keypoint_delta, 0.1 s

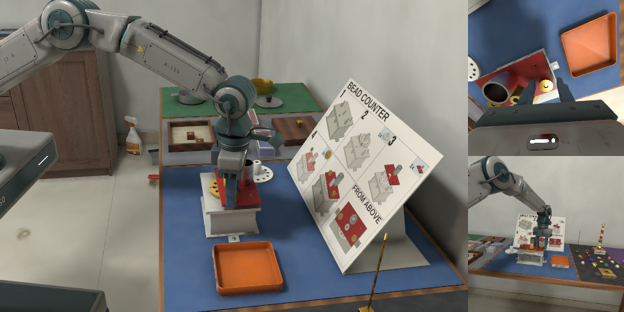R 8 533 782, 0 100 0, -16 0 -99, 43. Camera 636, 1 49 87, 100 -2 0

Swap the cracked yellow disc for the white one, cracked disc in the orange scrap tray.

R500500500496500473505500528
